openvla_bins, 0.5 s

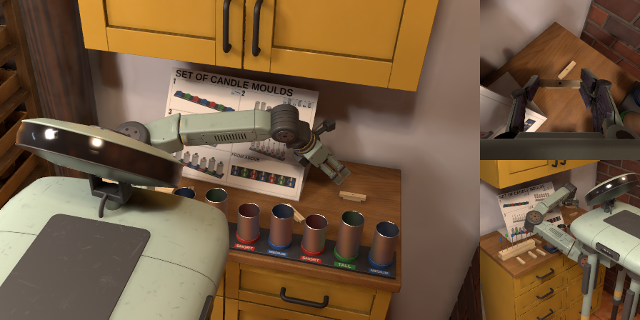R 242 19 1482, 56 42 71, 48 53 -70, 71. Camera 1017, 3 -80 -60

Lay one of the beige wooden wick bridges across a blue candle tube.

68 145 59 132 189 172 124
